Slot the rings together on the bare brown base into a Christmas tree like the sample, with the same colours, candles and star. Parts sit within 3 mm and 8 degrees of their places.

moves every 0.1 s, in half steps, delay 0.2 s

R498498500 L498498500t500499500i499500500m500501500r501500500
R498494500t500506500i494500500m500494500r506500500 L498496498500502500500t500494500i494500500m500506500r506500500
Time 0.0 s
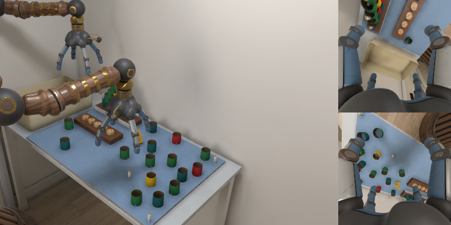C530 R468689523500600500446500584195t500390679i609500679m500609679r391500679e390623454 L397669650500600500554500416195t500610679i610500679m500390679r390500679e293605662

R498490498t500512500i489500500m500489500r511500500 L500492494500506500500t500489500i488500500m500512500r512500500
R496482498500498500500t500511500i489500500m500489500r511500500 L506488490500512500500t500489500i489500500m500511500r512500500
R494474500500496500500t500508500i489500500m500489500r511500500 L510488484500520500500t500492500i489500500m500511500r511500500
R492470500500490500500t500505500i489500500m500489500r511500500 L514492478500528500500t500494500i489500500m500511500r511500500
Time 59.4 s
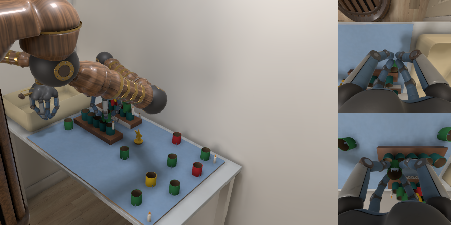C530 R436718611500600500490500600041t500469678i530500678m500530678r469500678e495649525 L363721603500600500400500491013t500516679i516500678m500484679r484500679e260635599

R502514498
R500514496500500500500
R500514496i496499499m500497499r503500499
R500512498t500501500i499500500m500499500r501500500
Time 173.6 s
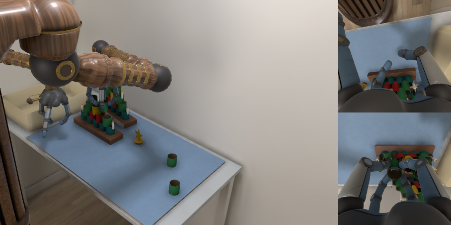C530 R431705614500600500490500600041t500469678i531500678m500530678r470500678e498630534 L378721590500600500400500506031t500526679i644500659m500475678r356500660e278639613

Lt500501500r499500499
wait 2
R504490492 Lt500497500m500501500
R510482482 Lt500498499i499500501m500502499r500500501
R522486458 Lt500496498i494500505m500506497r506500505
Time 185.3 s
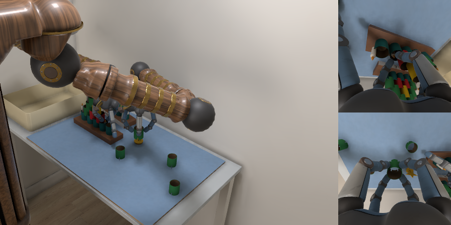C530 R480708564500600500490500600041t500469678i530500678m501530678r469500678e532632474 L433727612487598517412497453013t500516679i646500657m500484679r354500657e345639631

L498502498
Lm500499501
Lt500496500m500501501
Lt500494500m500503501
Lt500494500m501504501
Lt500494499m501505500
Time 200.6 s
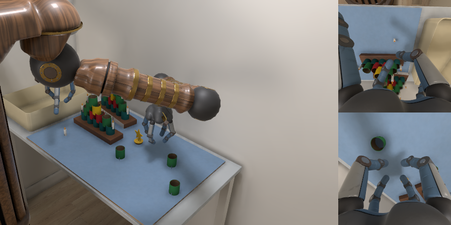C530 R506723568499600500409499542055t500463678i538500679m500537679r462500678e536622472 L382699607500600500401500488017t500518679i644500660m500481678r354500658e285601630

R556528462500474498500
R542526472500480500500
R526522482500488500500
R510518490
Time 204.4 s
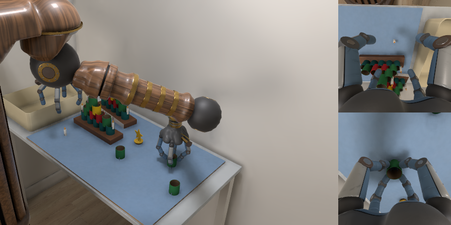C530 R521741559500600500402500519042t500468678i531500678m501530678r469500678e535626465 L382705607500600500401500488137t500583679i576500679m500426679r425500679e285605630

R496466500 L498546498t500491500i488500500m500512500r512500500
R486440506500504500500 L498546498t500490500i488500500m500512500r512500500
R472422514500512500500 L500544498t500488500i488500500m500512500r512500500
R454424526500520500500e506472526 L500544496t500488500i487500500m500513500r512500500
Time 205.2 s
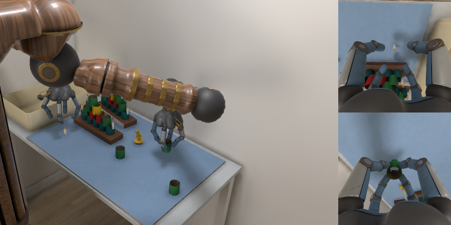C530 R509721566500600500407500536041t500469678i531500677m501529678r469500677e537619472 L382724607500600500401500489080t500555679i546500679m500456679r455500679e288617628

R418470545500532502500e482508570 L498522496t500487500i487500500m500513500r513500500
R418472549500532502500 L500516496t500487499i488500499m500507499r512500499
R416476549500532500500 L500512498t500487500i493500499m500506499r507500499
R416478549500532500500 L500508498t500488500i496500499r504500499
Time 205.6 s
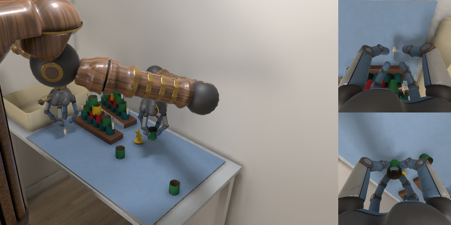C530 R491714577500600500419500558041t500469678i531500677m501529678r469500677e533621486 L382730607500600500401500489047t500538679i530500680m500472680r470500680e288620628

R416480549502532500500e465514572 L500504498t500499499i495500498m500506498r505500498
R416482549502532500500e461510576 Lt500498498i491500497m500509497r509500497
R416482549500532500500e457512574 Lt500499500i499500500m501500500r500501500
R416486547500532502500e451514574 Lt500494499i498500499m500502499r501500499
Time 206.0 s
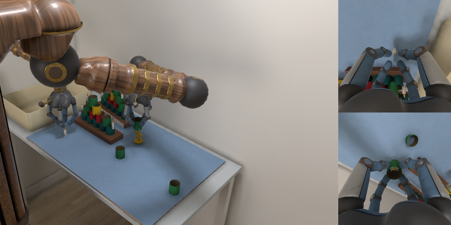C530 R473709589500600500436501577041t500469678i531500677m501529678r469500677e525624503 L382732607500600500401500489031t500528678i523500678m500477678r478500678e289621628

R416486547502532500500e449512572 Lt500494499i498500499m500502499r502500499
R416488547502532500500e446514570 Li497500498m500504498r504500498
R418490547502534500500e444510568 Lt500503502i503500502m500497502r496500502
R422492547502534500500e442508564 Lt500502502i505500503m500495503
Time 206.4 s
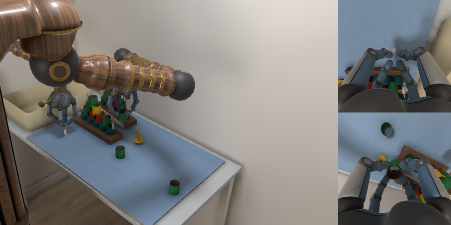C530 R454706600500600499457501590041t500469678i531500677m501529678r469500677e514627519 L382732607500600500401500489021t500522677i519500676m500481676r481500676e289621628

R426496543502532500500e442510558
R438500534502528502500e450510546
R452502526502522502500
R472508516502514500500 L500498496
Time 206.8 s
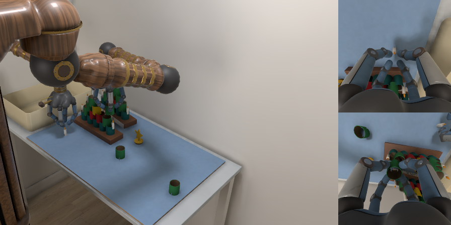C530 R436705611500600499481501598041t500469678i531500677m501529678r469500677e502629532 L382732607500600500401500489027t500524679i523500679m500477679r477500678e289621628

R486512506
R494508500
Rt500504498i496500499m499495498r504501499
hold
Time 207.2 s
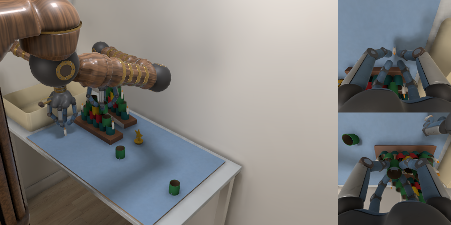C530 R431707615500600499490501599041t500469678i531500677m501529678r469500677e497630535 L382732607500600500401500489027t500523679i523500679m500477679r477500678e289621628

hold
hold
R502506498498500502500 L500510498500498500500
R502512500 L500524496
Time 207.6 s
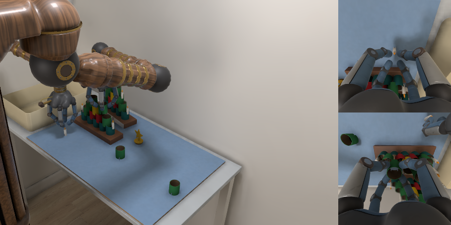C530 R431707615500600500490500599041t500469678i530500678m500529678r469500678e498630535 L382732607500600500401500489027t500523679i523500679m500477679r477500678e289621628

R502516500 L502536496
R500516498500500500500 L502542498
R500514496 L500536498
R500512496t500503499i497500499m499496499r504500499 L500524496t500497500i497500500m500503500r502500501
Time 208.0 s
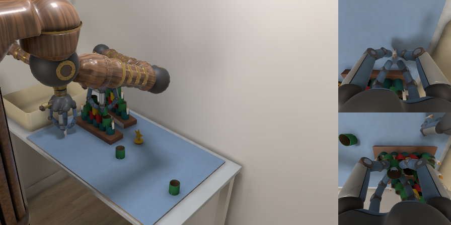C530 R431711615499600498490502599041t500469678i530500678m500529678r469500678e496632534 L382740607500600500401500488027t500523679i523500679m500477679r477500678e290626626

R502512496t500501500i499500500m500499500r501500500 L500512496t500491500i491500500m500509500r507500500
R502512496t500499500i501500500m500501500r499500500 L500506498t500493500i494500500m500506500
R500508498t500499500i501500500r499500500 Lt500496498i493500497m500507497r507500497e504496504
R500504498t500498500i502500500m500502500r498500500 Lt500498500i497500500m500503500r502500500
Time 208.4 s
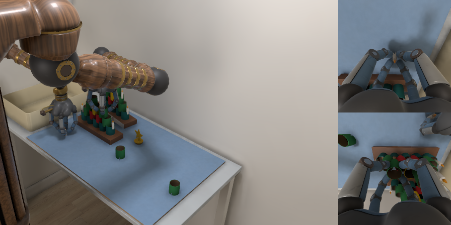C530 R431714615499600498490502599042t500468678i531500678m500530679r468500678e496633534 L382743607500600500401500488016t500518679i518500680m500482680r480500679e290628626

Rt500498500i503500500m500503500r497500500 Lt500497500i496500500m500504500r504500500
R500498496t500497500 L500496498t500501500i500500499m500500499r499500500
R500484496i503500500m500504500r498500500 L500486498t500498498i496500497m500505496r504500497
R502468494t500498500m500504500r498500500 L500470498t500497497i495500496m500506495r505500496
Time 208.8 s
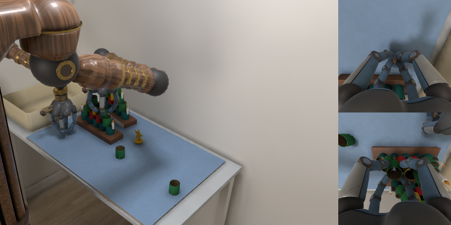C530 R431715615499600498490502599048t500465678i534500678m500533678r465500678e496634534 L382743607500600500401500488011t500515679i514500679m500485679r484500679e291628626

R512450486500502500500i502500500e518474500 L502446496t500496497m500506497
R524440472500504500500 L506424496t500496498m500505498
R542448450500508500500i501500501 L516410500i496500498
R560468430498510500500t500499501i502500501m500501501r499500501 L528406500
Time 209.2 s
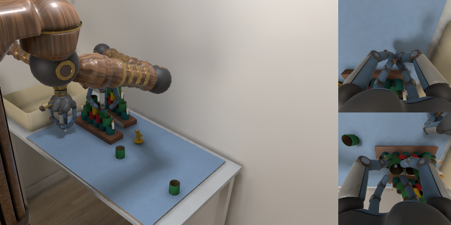C530 R434705612499600499491501600053t500464678i536500678m500537678r464500678e501630532 L383733607500600500401500488009t500515677i514500677m500486677r485500677e289622628

R571486420498510500500e563504426 L544410500e536456528
R573500419500512500500t500499500m500501500r499500500e561504420 L558418500e552462532
R573508419500512500500e557510414 L570426502e564472532
R573512419498510500500e549514412 L578434505500502500500e574478531
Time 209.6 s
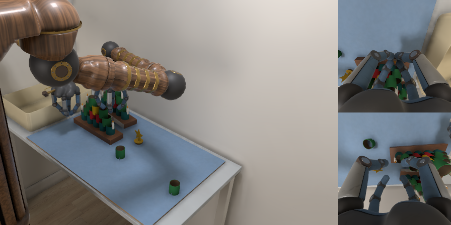C530 R448701596499600499499501600056t500463679i538500679m500538679r463500679e515630516 L391713607500600500401500488009t500515678i514500677m500486678r485500677e296613633

R571516418498510500500e545512410 L582442505e582482529
R571518418498510500500e541510406 L586450505e586486525
R571518418498510500500e535510404 L592458505e592490521
R571520420498510498500e531506402 L594464505500502500500e594492517
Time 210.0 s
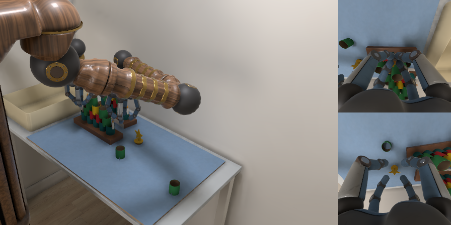C530 R464705579499600499507501600056t500462679i538500679m500538679r462500679e525633494 L409700609500600500401500489009t500515678i514500677m500486678r485500677e312608639

R571522420500510498500e525504402 L590476505e590498513
R569522420500510500500e521502400 L584488505e582502507
R569524420498510500500e515502400 L564506502
R569524422498510500500e509500404 L540522500
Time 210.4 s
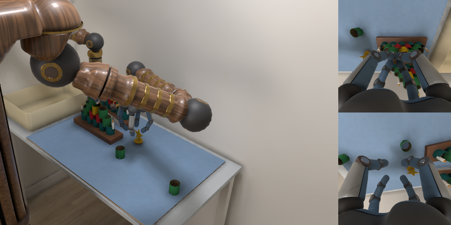C530 R479710561499600500515500599056t500462679i538500679m500538679r462500679e531634471 L429695610499600500401499490009t500515678i514500677m500486678r485500677e332607642

R569526422500510498500e505496402 L518526500
R567526422500510498500e501494404 L504520500
R567526422498510500500e497494408 L498510500
R567528424498510500500e493492412
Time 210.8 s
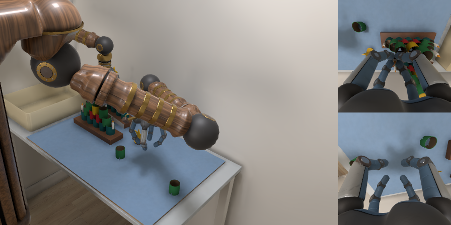C530 R495716544500600500522500597056t500462679i538500679m500538679r462500679e532634447 L435700611499600500401499490009t500515678i514500677m500486678r485500677e338610642

R567530424500510498500e489492414
R567530424500510498500e485492418
R565532426500512500500e481494424
R562532430500512500500e480494434
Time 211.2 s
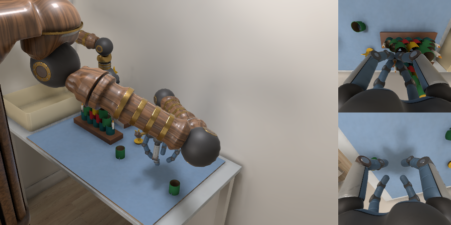C530 R508722529500600500529500596056t500462679i538500679m500538679r462500679e530632432 L435700611500600500401500490009t500515678i514500677m500486678r485500677e338610642

R550530442500508500500
R538526454500506498500
R522522472
R508516488
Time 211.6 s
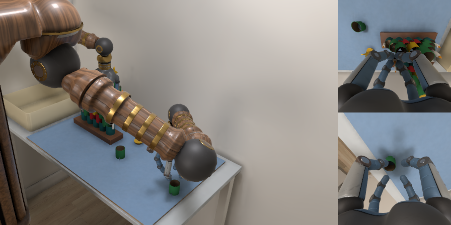C530 R522730514499600500536500593056t500462679i538500679m500538679r462500679e525631413 L435700611500600500401500490009t500515678i514500677m500486678r485500677e338610642

R500508496
Li497500499m500506497r504500499
hold
R498498500500502500500
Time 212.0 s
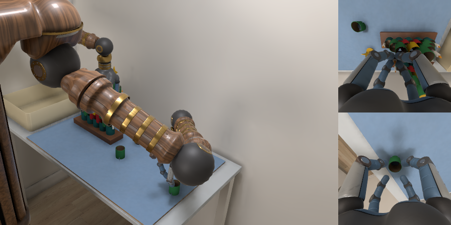C530 R523732513500600500537500593056t500462679i538500679m500538679r462500679e524632412 L435700611500600500401500490009t500515678i514500678m500486678r485500677e338610642

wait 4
L496498500
R496498500
hold
hold
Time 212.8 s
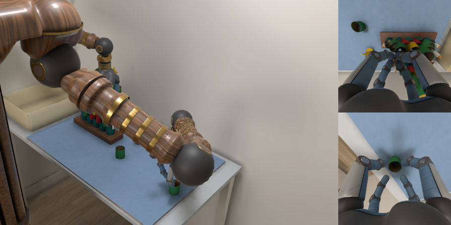C530 R523732513500600500537500593056t500462679i538500679m500538679r462500679e524632412 L435700611500600500401500490009t500515678i514500678m500486678r485500678e338610642

hold
R498508502 L496506500502504502500
R496520502 L496512502502506502500
R498528500 L498514500502504502500
R498528500t500502500i497500500m500498500r502500500 L498516500
